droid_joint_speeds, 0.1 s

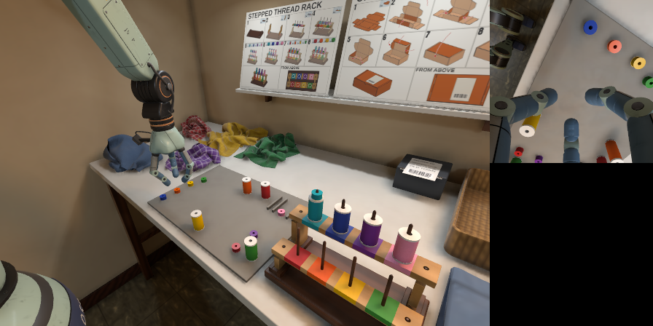R joints -20 23 119 -6 31 25, 382 142 892, 0 -1 -100, 100 0 0, 36, tips 0 -26 146, 22 13 146, -23 13 146. Torso joints 274. Base. Camera 108 -431 1228, 62 64 -46, 69 -72 -8

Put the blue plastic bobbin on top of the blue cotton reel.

[-0.42, 0.34, -0.15, -0.14, -0.16, 0.55, 0.74, 0.000, 0.000, 0.000, 0.000, 0.000, 0.000, 0.000, 0.000, 0.000, 0.000, 0.000, 0.000, 0.00]
